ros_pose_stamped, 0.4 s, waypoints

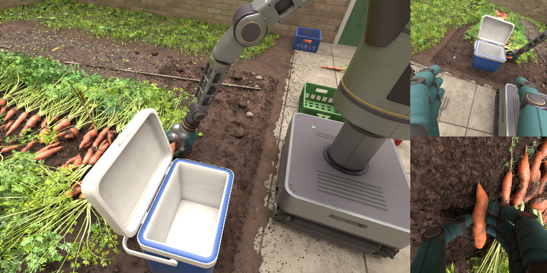R 138 -872 113, 7 -41 -91, 32 -85 41, 31, tips 0 -30 229, 37 34 234, 0 30 233, -37 32 234. L 644 15 683, 3 -81 -58, -95 -20 23, 202, tips 0 120 232, 37 -117 234, 0 -117 234, -37 -117 234. Camera 943 -427 1069, -71 -22 -67, -34 94 5
right_pose: {position: {x: 0.1378, y: -0.8722, z: 0.1135}, orientation: {x: 0.963, y: 0.167, z: -0.002, w: 0.212}}
right_gripper: {position: 0.0314}
right_thumb: {thumb_x: 0.0000, thumb_y: -0.0300, thumb_z: 0.2293}
right_index: {index_x: 0.0368, index_y: 0.0338, index_z: 0.2339}
right_middle: {middle_x: 0.0000, middle_y: 0.0298, middle_z: 0.2332}
right_ring: {ring_x: -0.0368, ring_y: 0.0321, ring_z: 0.2340}
left_pose: {position: {x: 0.6444, y: 0.0145, z: 0.6827}, orientation: {x: 0.722, y: -0.520, z: 0.278, w: 0.361}}
left_gripper: {position: 0.2017}
left_thumb: {thumb_x: 0.0000, thumb_y: 0.1196, thumb_z: 0.2318}
left_index: {index_x: 0.0368, index_y: -0.1169, index_z: 0.2345}
left_middle: {middle_x: 0.0000, middle_y: -0.1169, middle_z: 0.2345}
left_ring: {ring_x: -0.0368, ring_y: -0.1169, ring_z: 0.2345}

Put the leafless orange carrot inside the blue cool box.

right_pose: {position: {x: 0.1417, y: -0.7867, z: 0.2345}, orientation: {x: 0.961, y: 0.158, z: 0.006, w: 0.227}}
right_gripper: {position: 0.0167}
right_thumb: {thumb_x: 0.0000, thumb_y: -0.0130, thumb_z: 0.2233}
right_index: {index_x: 0.0369, index_y: 0.0222, index_z: 0.2310}
right_middle: {middle_x: 0.0000, middle_y: 0.0223, middle_z: 0.2313}
right_ring: {ring_x: -0.0369, ring_y: 0.0225, ring_z: 0.2310}
left_pose: {position: {x: 0.6444, y: 0.0149, z: 0.6825}, orientation: {x: 0.722, y: -0.520, z: 0.279, w: 0.361}}
